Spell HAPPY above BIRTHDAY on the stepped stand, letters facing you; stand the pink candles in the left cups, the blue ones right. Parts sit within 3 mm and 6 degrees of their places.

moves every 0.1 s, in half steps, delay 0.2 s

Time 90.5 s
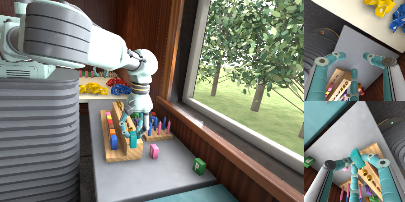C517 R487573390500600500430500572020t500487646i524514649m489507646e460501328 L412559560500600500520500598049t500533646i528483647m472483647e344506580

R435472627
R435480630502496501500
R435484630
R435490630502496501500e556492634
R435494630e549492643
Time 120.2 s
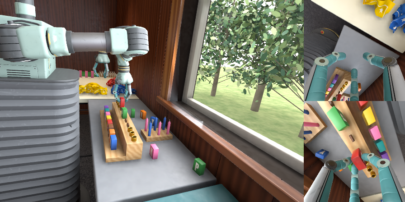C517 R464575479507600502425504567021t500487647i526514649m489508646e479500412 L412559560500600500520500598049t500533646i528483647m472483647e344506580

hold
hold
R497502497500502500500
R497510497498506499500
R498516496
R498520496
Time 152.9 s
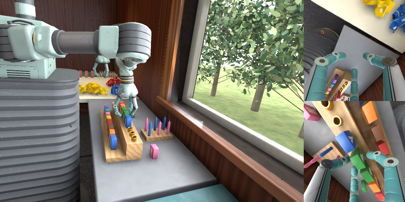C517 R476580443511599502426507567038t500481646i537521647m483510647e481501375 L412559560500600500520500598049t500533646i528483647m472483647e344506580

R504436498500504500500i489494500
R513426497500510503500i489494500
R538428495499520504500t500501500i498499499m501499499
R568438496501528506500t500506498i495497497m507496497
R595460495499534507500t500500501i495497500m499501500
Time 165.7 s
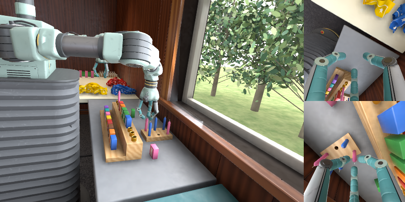C517 R498586448500600500425500566024t500480646i517510646m482510646e483506382 L412559560500600500520500598049t500533646i528483647m472483647e344506580

hold
R498508496
R498502496
hold
hold
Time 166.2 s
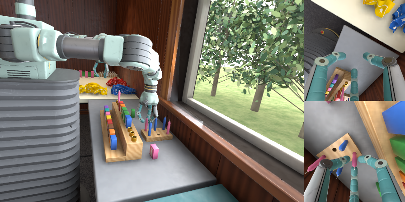C517 R498589448500600500425500566024t500480646i517510646m482510646e483508383 L412559560500600500520500598049t500533646i528483647m472483647e344506580

Rt500504500i497498500m503498500
Ri496498500m504498500
Rt500504500i496498500m504498500
Rt500504500i496498500m504498500
Rt500504500i496498500m504498500
Rt500504500i496498500m504498500
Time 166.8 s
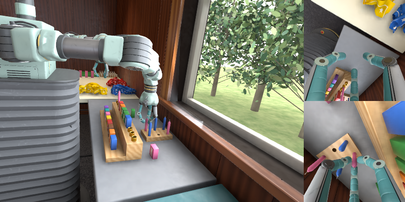C517 R498589448500600500425500566015t500485646i513508646m486508647e483508383 L412559560500600500520500598049t500533646i528483647m472483647e344506580

Rt500504500i496497500m504498500
Rt500502499i497498498m503498498
Rt500504497i493496495m507496495
Rt500508495i489494493m511494493
hold
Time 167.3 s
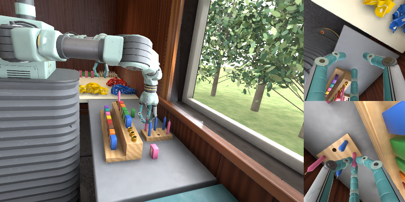C517 R498589448500600500425500566009t500487646i511506646m489506646e483508383 L412559560500600500520500598049t500533646i528483647m472483647e344506580

hold
R498478499
R498458499m509494495
R497436500500502500500
R492424504
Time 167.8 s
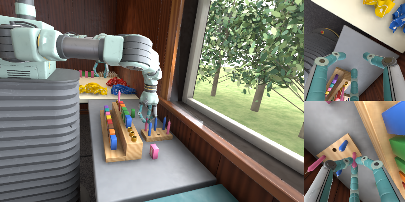C517 R498587448500600500425500566008t500488646i510506646m489506646e483507383 L412559560500600500520500598049t500533646i528483647m472483647e344506580

R478410518500506500500
R461400535500508500500
R442398556500510500500
R430404567500510500500
R420414576500510500500
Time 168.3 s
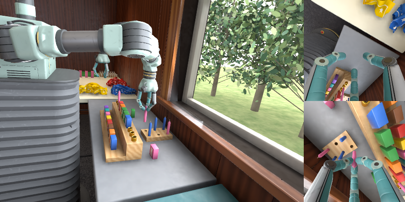C517 R494570453500600500428500569008t500488646i510506646m489506646e482496385 L412559560500600500520500598049t500533646i528483647m472483647e344506580

R414424580500512500500
R410436584500512500500
R407446589500512500500
R404460592500512500500
R403474594500512500500
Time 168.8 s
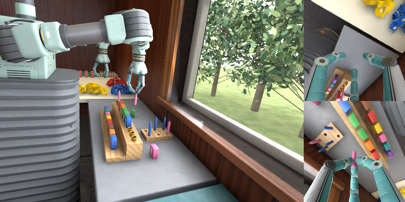C517 R477556470500600500433500574008t500488646i510506646m489506646e479488400 L412559560500600500520500598049t500533646i528483647m472483647e344506580

R405504591502512501500
R413532581502510501500
R435556561502510501500
R458564536
R479554516
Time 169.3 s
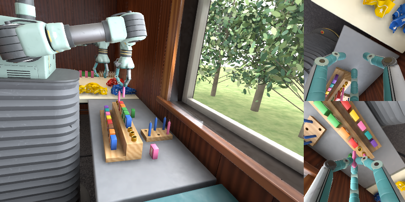C517 R460557487500600500439500579008t500488646i510506646m489506646e474489419 L412559560500600500520500598049t500533646i528483647m472483647e344506580

R492536504500502500500
R496518499
hold
hold
hold
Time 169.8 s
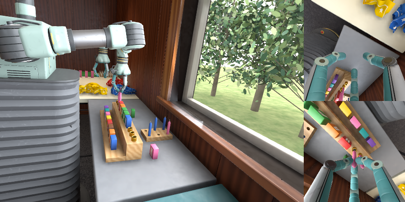C517 R457565490500600499441500581008t500488646i510506646m489506646e474494422 L412559560500600500520500598049t500533646i528483647m472483647e344506580

hold
R498500493503500500500
R496504492
R496510492i489496494m509493495
R497514495
R498522496
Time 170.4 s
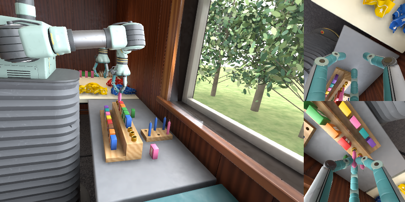C517 R457566489500600501441500581008t500488646i510506646m489506646e475495422 L412559560500600500520500598049t500533646i528483647m472483647e344506580

R497526497
R497528497
R498524499
R500516497
hold
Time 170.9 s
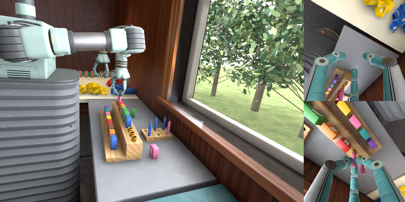C517 R457570489500600500441500581008t500488646i510506646m489506646e475498422 L412559560500600500520500598049t500533646i528483647m472483647e344506580

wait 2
Rt500504499i495497498m505497498
Rt500499500i500499500m501500500
Rt500498500i501501500m499501500
Rt500497500i502502500m498501500
Rt500497500i503502500m497502500
Rt500495500i505503500m495503500
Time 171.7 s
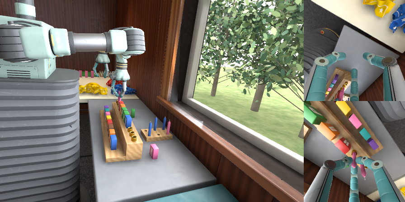C517 R457572489500600501441500581011t500486646i511506646m488506647e475499422 L412559560500600500520500598049t500533646i528483647m472483647e344506580

hold
Rt500497500i504502500m497502500
hold
hold
hold
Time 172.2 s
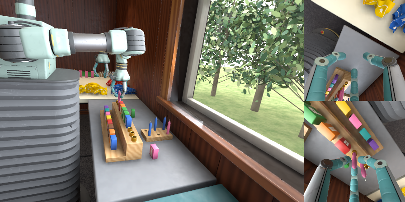C517 R457572489500600501441500581022t500481646i516510646m483509646e475500422 L412559560500600500520500598049t500533646i528483647m472483647e344506580

hold
R498478499
R498456499
R503430497
R510418490501498498500
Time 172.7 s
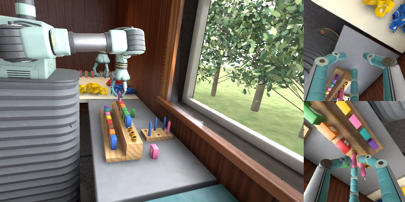C517 R457570489500600500441500581024t500480646i518510646m482510646e475498422 L412559560500600500520500598049t500533646i528483647m472483647e344506580

R538416472501494498500
R568428452500492497500
R594450435498490499500
R609476426500490497500
R616500421501490498500
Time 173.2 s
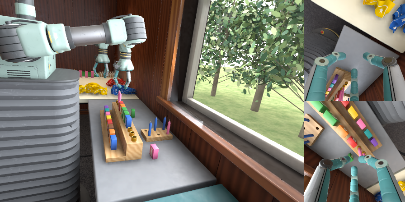C517 R466556484501600501438500578024t500480646i518510646m482510646e476488414 L412559560500600500520500598049t500533646i528483647m472483647e344506580

R619514421501490498500
R616526421500490497500
R614534423500490497500
R614540423500490497500
R614546423500490497500
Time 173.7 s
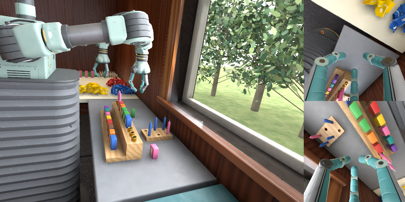C517 R489558469502600501433501574024t500480646i518510646m482510646e480490399 L412559560500600500520500598049t500533646i528483647m472483647e344506580

R612550423500492497500
R610552425501492496500
R609558426501490496500
R605560428501490496500
R589562438500492497500
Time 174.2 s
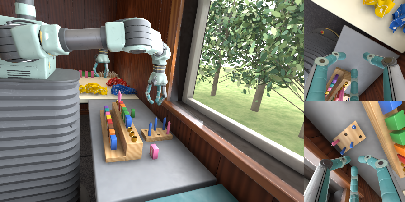C517 R512569455503600502428501569024t500480646i518510646m482510646e482497390 L412559560500600500520500598049t500533646i528483647m472483647e344506580

R569556450500494497500
R541544469
R520528485
R506514492
hold
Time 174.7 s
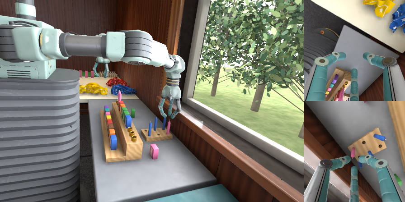C517 R525579446504600502425502566024t500480646i518510646m482510646e483505388 L412559560500600500520500598049t500533646i528483647m472483647e344506580

hold
hold
hold
R500512497
R500526497
R500536497
